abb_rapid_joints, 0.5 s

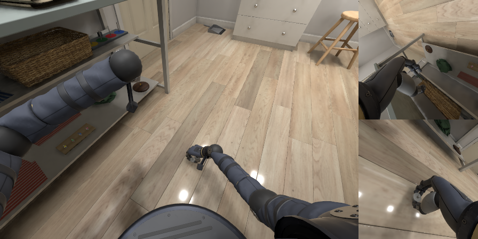R joints 16 13 -20 54 -130 38 129, 525 -181 24, 0 0 -100, 77 64 0, 20, tips 15 31 124, 24 65 125, 6 66 124, -10 40 60, -21 40 54. L joints 76 20 -69 99 23 -97 -25, 640 110 558, 58 73 -37, -58 69 43, 38, tips 15 -20 125, 24 -73 125, 6 -73 125, -10 -40 66, -22 -39 59. Torso joints 163. Base. Head -12 49. Camera 127 -16 872, 65 -13 -75, -20 -98 0
T_ROB_R: MoveAbsJ [16.3,13.0,-19.7,53.9,-130.2,38.0,128.6], vmax, fine, tool0;
T_ROB_R: g_MoveTo 19.9;
T_ROB_R: Set_thumb [15.1,30.7,123.6];
T_ROB_R: Set_index [24.2,65.5,125.1];
T_ROB_R: Set_middle [5.8,65.6,124.3];
T_ROB_R: Set_ring [-9.6,40.2,59.7];
T_ROB_R: Set_little [-21.1,39.6,54.2];
T_ROB_L: MoveAbsJ [76.2,20.2,-68.8,99.3,22.5,-97.0,-25.5], vmax, fine, tool0;
T_ROB_L: g_MoveTo 38.1;
T_ROB_L: Set_thumb [14.5,-20.1,124.5];
T_ROB_L: Set_index [24.1,-73.4,125.5];
T_ROB_L: Set_middle [6.0,-73.1,125.2];
T_ROB_L: Set_ring [-9.6,-40.0,65.7];
T_ROB_L: Set_little [-21.6,-39.5,59.4];
Set_torso [163.4];
Set_base [0.0,0.0,0.0];
Set_head [-11.5,48.6];

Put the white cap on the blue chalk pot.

T_ROB_R: MoveAbsJ [13.8,15.2,-19.2,64.5,-135.1,43.6,136.5], vmax, fine, tool0;
T_ROB_R: g_MoveTo 5.0;
T_ROB_R: Set_thumb [18.3,59.6,111.4];
T_ROB_R: Set_index [21.5,49.3,119.9];
T_ROB_R: Set_middle [5.3,51.6,118.1];
T_ROB_R: Set_ring [-10.6,41.9,55.9];
T_ROB_R: Set_little [-21.4,41.4,50.8];
T_ROB_L: g_MoveTo 38.6;
T_ROB_L: Set_thumb [14.6,-19.6,124.2];
T_ROB_L: Set_index [24.3,-73.8,125.6];
T_ROB_L: Set_middle [5.9,-73.5,125.3];
T_ROB_L: Set_ring [-9.7,-40.7,64.9];
T_ROB_L: Set_little [-21.4,-39.5,59.5];
Set_base [0.1,0.0,0.0];
